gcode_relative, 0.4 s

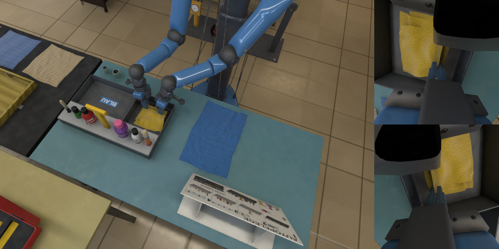R 518 -266 852, 19 18 -97, 98 0 20, 5. L 518 -174 851, 19 -17 -97, -98 0 -19, 3. Base. Camera 1045 172 1911, -43 -16 -89, -38 92 2

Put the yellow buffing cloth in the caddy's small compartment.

T1 G91 G1 X-3.6 Y0.2 Z-3.1 A-0.2 B1.0 C0.0 S19.9
T2 G91 G1 X-3.6 Y0.9 Z-3.9 A0.0 B0.8 C0.0 S20.1
